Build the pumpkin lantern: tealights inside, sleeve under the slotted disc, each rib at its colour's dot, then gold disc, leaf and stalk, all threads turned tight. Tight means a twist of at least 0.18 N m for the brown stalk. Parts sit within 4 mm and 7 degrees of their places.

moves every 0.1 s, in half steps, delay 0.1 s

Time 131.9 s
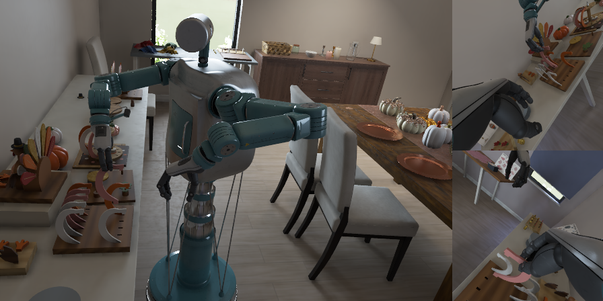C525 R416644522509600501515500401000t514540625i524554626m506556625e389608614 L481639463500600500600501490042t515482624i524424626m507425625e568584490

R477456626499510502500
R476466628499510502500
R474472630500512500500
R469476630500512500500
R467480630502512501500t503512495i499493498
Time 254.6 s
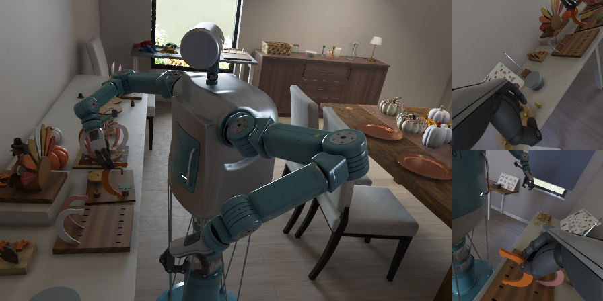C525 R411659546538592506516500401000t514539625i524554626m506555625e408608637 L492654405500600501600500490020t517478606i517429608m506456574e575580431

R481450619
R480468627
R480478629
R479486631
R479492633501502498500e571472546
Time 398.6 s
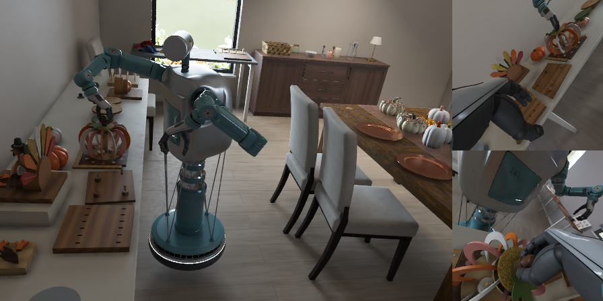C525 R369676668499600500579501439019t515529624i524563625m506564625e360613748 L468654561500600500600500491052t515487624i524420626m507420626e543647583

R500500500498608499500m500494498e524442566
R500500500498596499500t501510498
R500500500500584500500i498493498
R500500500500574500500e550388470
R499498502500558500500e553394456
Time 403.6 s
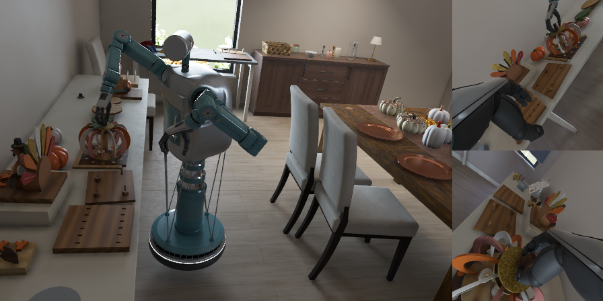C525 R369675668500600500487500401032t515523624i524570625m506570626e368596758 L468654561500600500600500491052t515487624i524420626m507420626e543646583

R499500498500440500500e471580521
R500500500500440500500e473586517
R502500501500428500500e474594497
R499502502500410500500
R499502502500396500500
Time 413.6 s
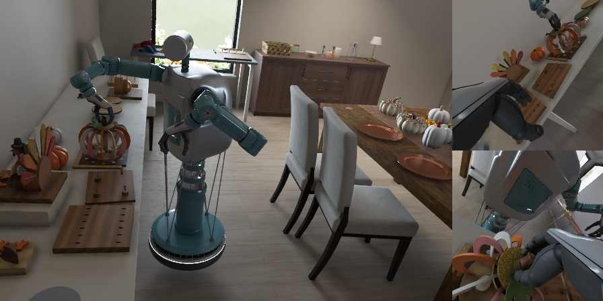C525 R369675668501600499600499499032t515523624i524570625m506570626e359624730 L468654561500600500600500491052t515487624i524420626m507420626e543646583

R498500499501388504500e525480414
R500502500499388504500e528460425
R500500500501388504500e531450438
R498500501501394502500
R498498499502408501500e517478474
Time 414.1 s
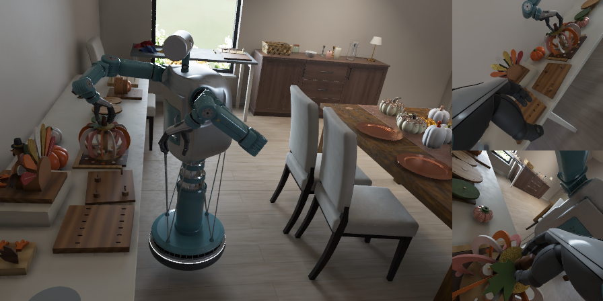C525 R369676668500600500555500584032t515523624i524570625m506570626e366616713 L468654561500600500600500491052t515487624i524420626m507420626e543646584

R498500499500432500500
R500500500499464502500
hold
R500500500500500500500
hold
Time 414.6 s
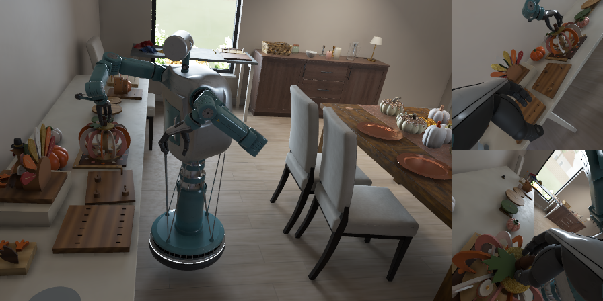C525 R369676668500600500517500599032t515523624i524570625m506570626e367614711 L468654561500600500600500491052t515487624i524420626m507420626e543646583

hold
R500500500500502500500t500502500i500499500m500498500
R500500500500504500500t500506500i500495500m500494500
R500500500500506500500
R500500500500508500500t500505500i500495500m500494500
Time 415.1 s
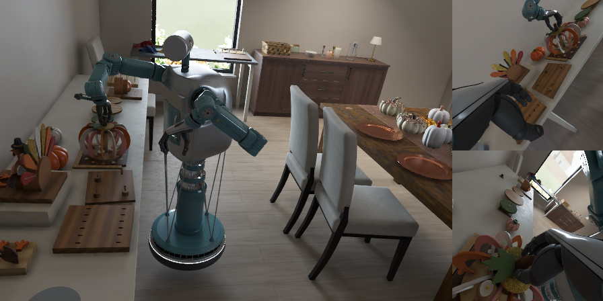C525 R369675668500600500520500598024t515527625i524567625m506565626e367615711 L468654561500600500600500491052t515487624i524420626m507420626e543646583

R499500502500516500500t500499500i500495500m500494500
R499500502500532500500t500499500i500495500m500499499
R500500500500562500500t500505499i499499500m500498499e492510514
R500500500500592500500t501511498i499499499m500497498
R498500499500608500500t501514497i499498499m500495498e481508540
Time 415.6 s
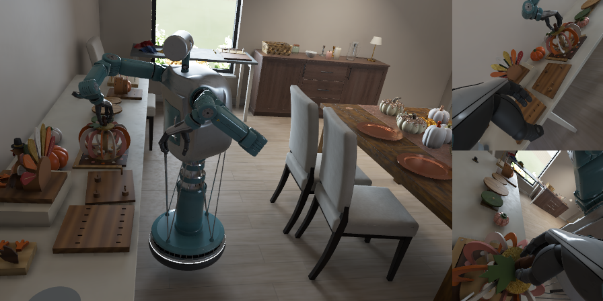C525 R369675668500600500559500581021t514528625i524564626m506563626e365617714 L468654561500600500600500491052t515487624i524420626m507420626e543646583

R499500502500610500500t502513497i499496499m500494498
R499500502500610500500i499495499e476500572
R499500502498612499500
R499500502498612499500t503512497e482488597
R499500502498610499500
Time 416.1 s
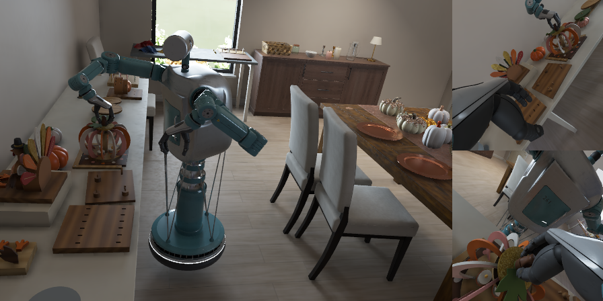C525 R369676668499600500600501494019t514529624i524564626m506563626e360617733 L468654561500600500600500491052t515487624i524420626m507420626e543646584

R499500502501610498500e498480601
R499500502500612500500
R499500502500612500500e516460587 Le500500500
R501500502498608499500
R502500501498596499500e528430541
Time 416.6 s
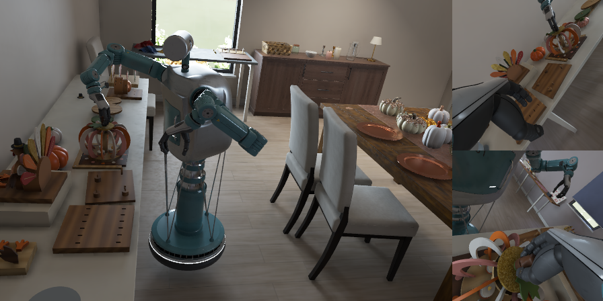C525 R369676668500600501550501413019t515529624i524564626m506563626e362608755 L468654561500600500600500491052t515487624i524420626m507420626e543646584

R502500501498584501500
R502500499499574502500
R502498501500558500500e551396456
R501498502501544498500e538434467
R501500502501538498500e518472486
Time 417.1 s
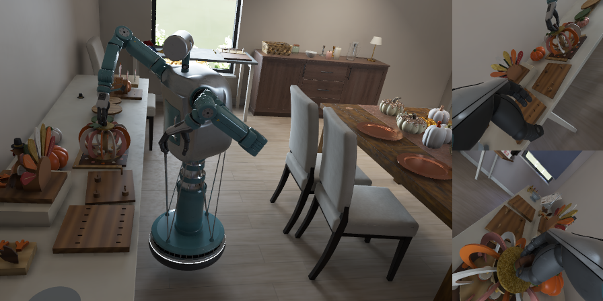C525 R369676668500600500489500401019t515529624i524564626m506563626e373585751 L468654561500600500600500491052t515487624i524420626m507420626e543646583

R502500501500536500500t502510497e499500502
R502500501500536500500t502511497i499495498
R502500501500542500500e476540519
R502500501502566501500e464562511
R502500501500590500500e463562482
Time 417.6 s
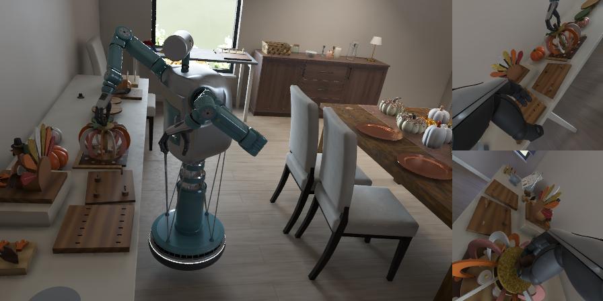C525 R369676668500600501454501411019t514529624i523564625m506563626e369592753 L468654561500600500600500491052t515487624i524420626m507420626e543646583

R500498500500606500500
R500498500500612500500
R501498498500612500500e513486390
R500498500499612502500
R500498500502614501500
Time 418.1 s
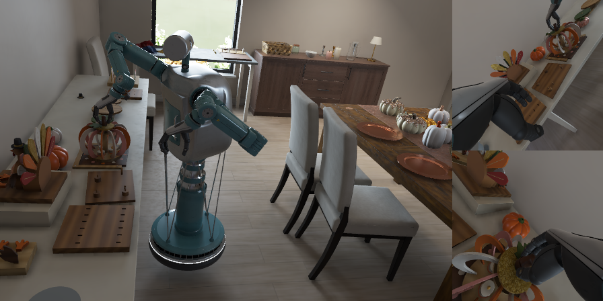C525 R369676668501600499401500487019t515529624i523564625m506563626e368594732 L468654562500600500600500491052t515487624i524420626m507420626e543646584

R500498500502614501500e521510406
R500498500502612501500
R500498500502610501500e518518432
R500498500502598499500e519512445
R502498501502582499500
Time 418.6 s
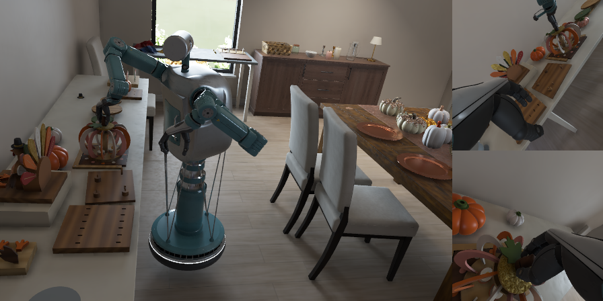C525 R369676668500600500433500574019t514529624i523564625m506563626e372597713 L468654561500600500600500491052t515487624i524420626m507420626e543646583

R502498501500550500500
R500498500500520500500
R500498500501504498500t503511497i500496499
Rt503512497
hold
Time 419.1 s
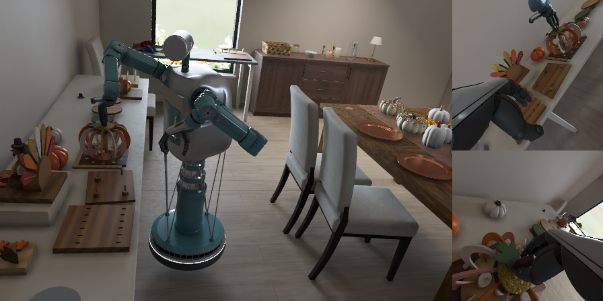C525 R369676668500600500451500587019t515529624i524564625m506563626e373598710 L468654561500600500600500491052t515487624i524420626m507420626e543646584

Rt502507499i499497500m500497499
R500498500500496500500t500501500i499500500m500499500
R500498500500490500500t500499500i500501500m500501500
R500500500500482500500t500499500i500502500m500502500
R500500500500460500500t500498500i500502500m500502500
R500500500500426500500t500498500i500503500m500503500e496478532
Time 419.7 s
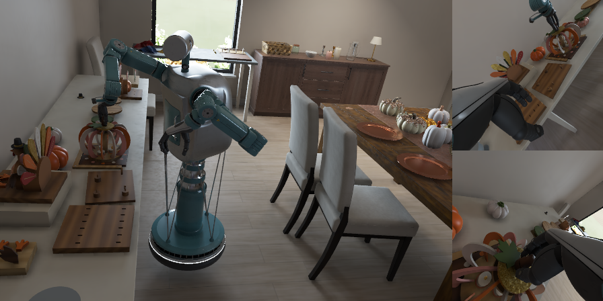C525 R369675668500600500442500582023t515527625i524566626m506565626e372597712 L468654561500600500600500491052t515487624i524420626m507420626e543646584

R500500500500400500500t500495499i500504499m500507499
R499500502500390500500t500497500i500503500m500505499
R500500500500388500500i500502500e484482574
R502500501500390500500
R502498501500390500500
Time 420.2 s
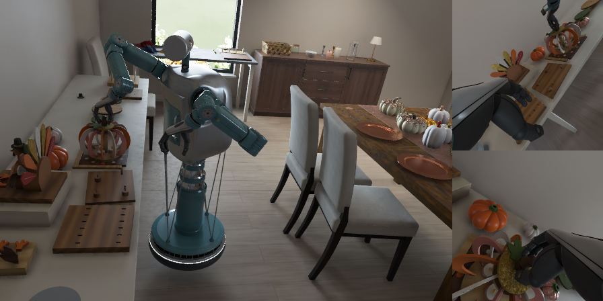C525 R369675668500600500400500495033t514523625i524570625m506571625e369592729 L468654561500600500600500491052t515487624i524420626m507420626e543646583

R499500502500390500500e479514610
R498500501500388500500
R500500500500388500500e493520602
R500500500500398500500
R498500499498420499500e511488542
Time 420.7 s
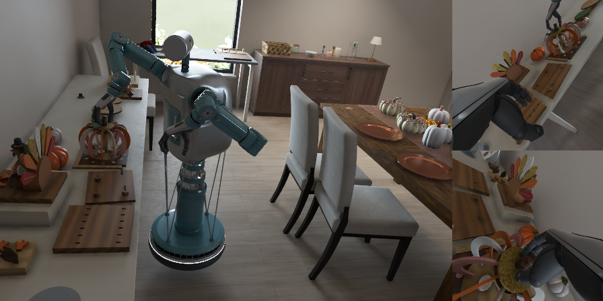C525 R369676668500600501442501419033t514523625i524570625m506571625e366597754 L468654562500600500600500491052t515487624i524420626m507420626e543646584

R496500499498436499500
R498498499500442500500
R498498499500444500500e490528514
R499500498500442500500e474566528
R498502499500440500500e469590525
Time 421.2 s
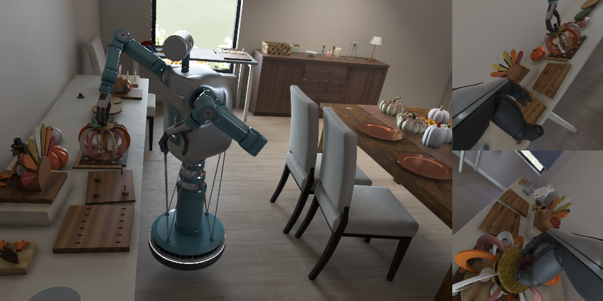C525 R369675668500600500495500400033t514523625i524570625m506571625e366600759 L468654561500600500600500491052t515487624i524420626m507420626e543646584

R500500500500438500500e472590513
R500500500500424500500e474594495
R499500502500406500500
R499502502500394500500
R501500498498388499500
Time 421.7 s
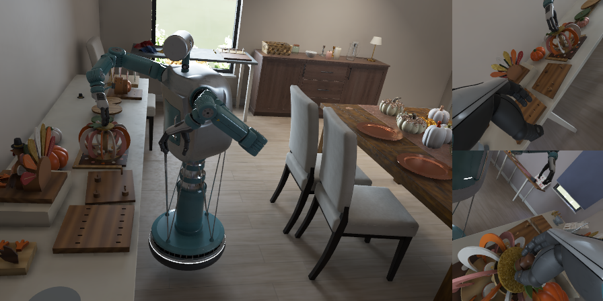C525 R369675669500600501560500420033t514523625i524570625m506571625e360621754 L468654562500600500600500491052t515487624i524420626m507420626e543646584

R501500498500388500500e493518403
R501500498499388502500
R501500498499388502500e510500395
R500500500499386502500e517488397
R500502500501386504500
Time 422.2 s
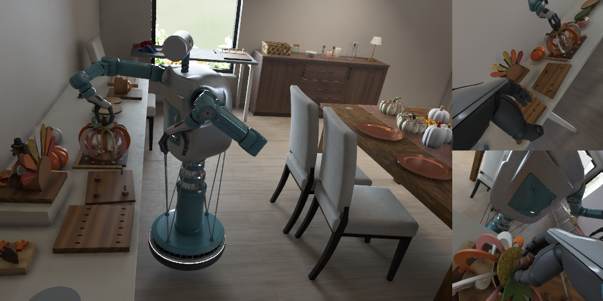C525 R369675668502600499600499507033t514523625i524570625m506571625e360623729 L468654561500600500600500491052t515487624i524420626m507420626e543646584

R500502500501388504500e526474418
R498500499501388504500e530454425
R498498501501388504500e530452444
R500498500501400502500
R500500500500416500500
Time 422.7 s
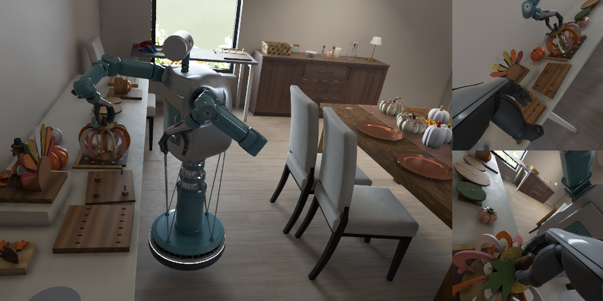C525 R369675668500600500548500588033t514523625i524570625m506571625e366616712 L468654561500600500600500491052t515487624i524420626m507420626e543646583

R498500499500446500500
R500500500499476502500
R500500500
R500500500500500500500
hold
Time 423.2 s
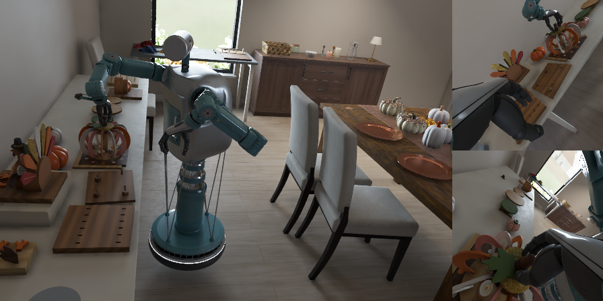C525 R369675668500600500517500599033t514523625i524570625m506571625e367615711 L468654561500600500600500491052t515487624i524420626m507420626e543646583

hold
R500500500500502500500t501506500i500497500m500496500
R500500500500504500500t501507500i500496500m500495500
R500500500500506500500t500507499i500496500m500495500
R500500500500508500500t500501499i500496500m500495500e502492501
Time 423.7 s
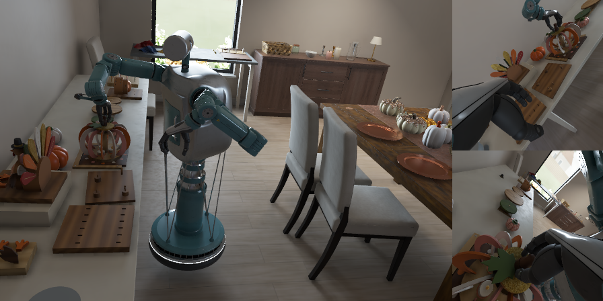C525 R369675668500600500520500598024t515527625i524566625m506566625e367615711 L468654561500600500600500491052t515487624i524420626m507420626e543646584

R499500502500516500500i500496500m500495500
R500500500500532500500i500495500m500495500
R500500500500562500500t501504499i500500499m500499499
R498500499500592500500t501509498i499499499m500498498e485514525
R498500499500608500500t501513497i499497499m500497498
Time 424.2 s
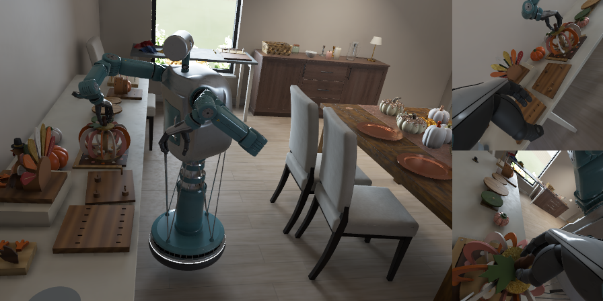C525 R369675668500600500559500581021t515528624i524564625m506563625e365617714 L468654561500600500600500491052t515487624i524420626m507420626e543646583

R499500502500610500500i499495499m500496498e478502560
R499500502500610500500m500495498
R500500500500612500500t503510498e479496587
R500500500498612499500
R499500502498610499500e489488605
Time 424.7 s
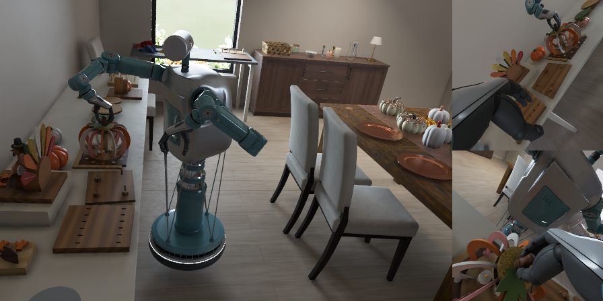C525 R369675668499600500600501494020t514529624i524564625m507564625e360617733 L468654561500600500600500491052t515487624i524420626m507420626e543646583

R499500502498610499500e497480603
R499500502500612500500
R499500502498612499500e516460587 Le500498500
R502500501498608499500
R502500501498596499500e528430541
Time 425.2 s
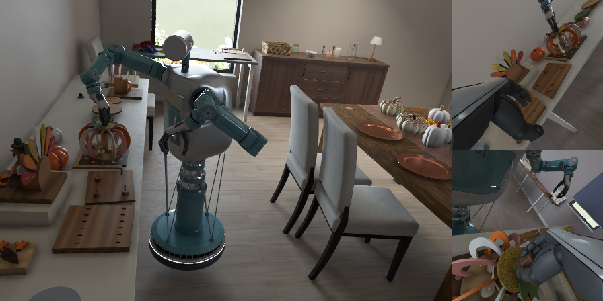C525 R369676668500600501550501413020t515529624i524564625m507564625e362608755 L468654562500600500600500491052t515487624i524420626m507420626e543646584

R502500501498584499500
R502500499500574500500
R502500501500558500500
R501500502500544500500e538430465
R501500502500538500500e518472486
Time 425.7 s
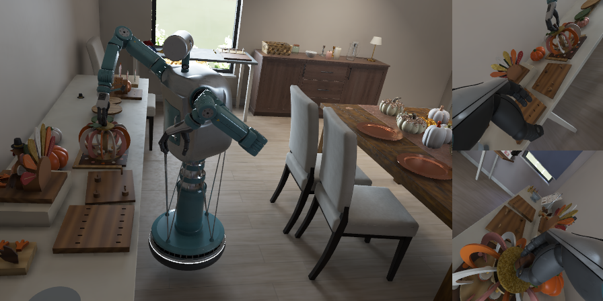C525 R369676668500600500492500400020t514529624i524564625m507564625e373585751 L468654561500600500600500491052t515487624i524420626m507420626e543646584

R502500501501538498500t502509498e499502502
R502500501500538500500t502510497e486522513
R500500500500542500500e476538519
R500500500500564500500e464562511
R500500500500590500500t504509498m499494498e463562482
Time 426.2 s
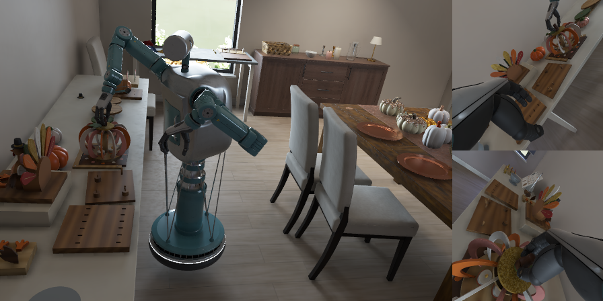C525 R369676668500600501454501411019t513530624i524564625m507564625e369592753 L468654561500600500600500491052t515487624i524420626m507420626e543646584

R498500499500608500500
R500500500500612500500
R500498500500612500500e510490393
R500500500500612500500t503509498
R500500500502614501500t503510497e522498394
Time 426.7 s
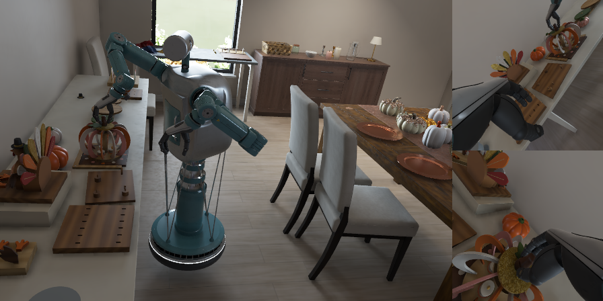C525 R369676669501600500401501488020t514529624i524564625m506563625e368594732 L468654561500600500600500491052t515487624i524420626m507420626e543646583

R501500498500612500500t504511497
R501498496500612500500t506511497i499494498m500497499e521512421
R501500498500610500500t508511498
R500500500502598501500e519512445
R499500498500580500500
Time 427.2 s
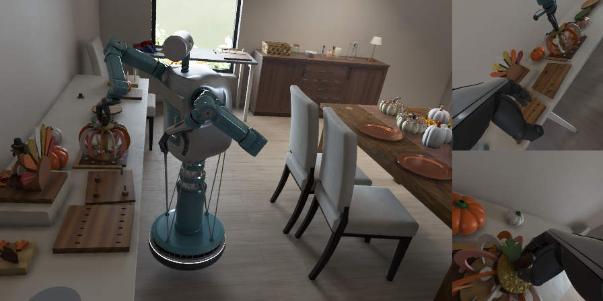C525 R369675669500600500433500574019t512529624i524564625m506562624e372597713 L468654562500600500600500491052t515487624i524420626m507420626e543646583

R499500498500550500500
R496500499
hold
hold
R496500499498498499500t505506499i499496499m500498499
R496500499498494499500t500501500i500499500m500499500
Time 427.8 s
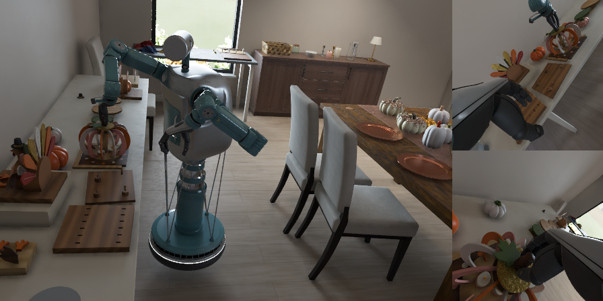C525 R369675668500600500450500587018t512530624i524564625m506562625e373598710 L468654561500600500600500491052t515487624i524420626m507420626e543646584

R496500499500486500500t500499500i500501500m500501500
R496500499500472500500t500499500i500502500m500502500
R498500499499438498500t501498500i500503500m500503500e498482524
R500500500499408498500t501498500i500503500m500503500
R500500500500392500500t502496500i500503500m500506500
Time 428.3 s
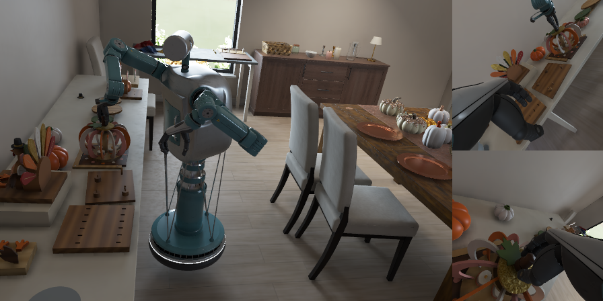C525 R369675668500600500425500566024t512527624i524567625m506565625e372595715 L468654561500600500600500491052t515487624i524420626m507420626e543646583

R500500500500388500500t502497500i500503500e483482570
R499500502500390500500t502498500
R500500500500390500500t502499500m501501500e478496598
R500500500500390500500
R500500500498392499500e483518609
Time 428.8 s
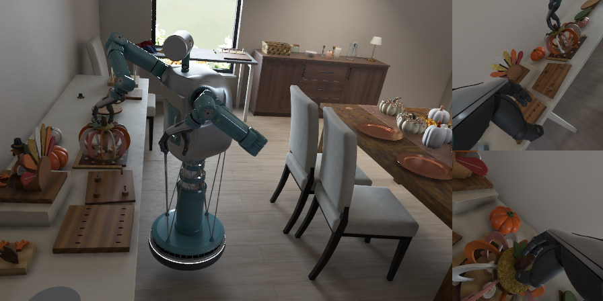C525 R369676668500600501404500473032t514523624i524570625m506570625e367593738 L468654561500600500600500491052t515487624i524420626m507420626e543646583

R499500502498404499500
R499498502498422499500
R498498499500456500500
R499500498500484500500
hold
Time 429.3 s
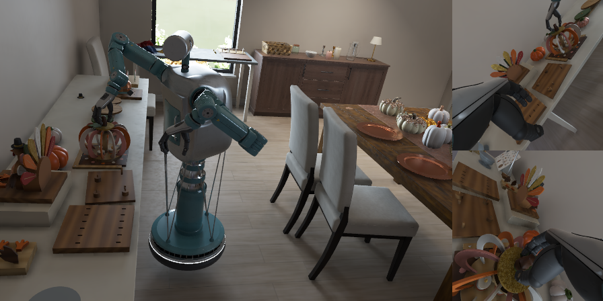C525 R369675668500600500440500420032t515523624i524570625m507570625e366597753 L468654562500600500600500491052t515487624i524420626m507420626e543646584

hold
hold
Rt500505500i500495500m500496500
hold
Rt500505500i499495500m500496500
Rt500504500i499495500m500496500
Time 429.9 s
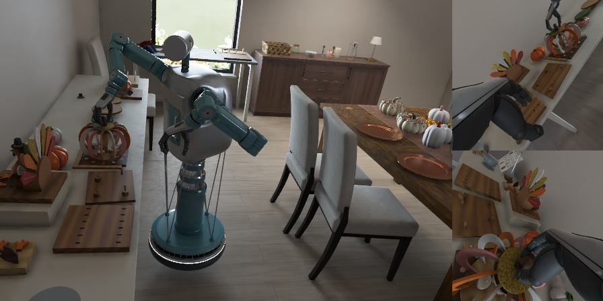C525 R369675668500600500440500420024t515527624i524566625m507567625e366597753 L468654561500600500600500491052t515487624i524420626m507420626e543646584

Rt500499500i500495500m500496500
Ri500501500m500498500
Rt501508498i499497499m500498499
R499500502t501516496i499494498m499495498
Rt502517495i499492497m499493497
Rt501512497i499493498m500494498
